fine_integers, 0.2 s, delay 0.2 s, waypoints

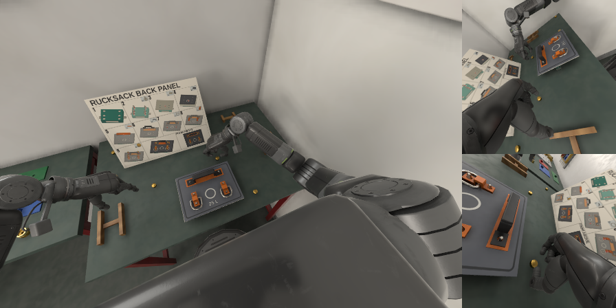R 453 -123 871, 0 0 -100, 37 93 0, 17, tips 17 25 106, 17 69 107, 7 44 74, -10 40 66, -21 39 59. L 362 242 958, 0 0 -100, -27 96 0, 55, tips 15 1 125, 15 -94 126, 6 -44 74, -10 -40 66, -21 -39 59. Base. Head -23 55. Camera 58 -27 1465, 53 -22 -82, -39 -92 0
45346,-12339,87089,5985,30826,24,1662,1699,2493,10600,1700,6914,10742,662,4394,7431,-979,4020,6597,-2149,3924,5935,36245,24241,95787,-4196,31093,16,5516,1534,118,12474,1507,-9424,12581,605,-4373,7436,-963,-4029,6565,-2143,-3902,5947,0,0,0,-3992,9594

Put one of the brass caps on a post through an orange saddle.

45325,-12458,85508,5923,30853,-31,1717,1628,2480,10575,1677,6917,10734,663,4396,7441,-987,4014,6559,-2090,3877,5961,36194,24215,95857,-4048,31151,59,5497,1560,88,12434,1515,-9386,12580,606,-4374,7446,-971,-4040,6509,-2107,-3905,5891,2,3,-3,-3861,9587
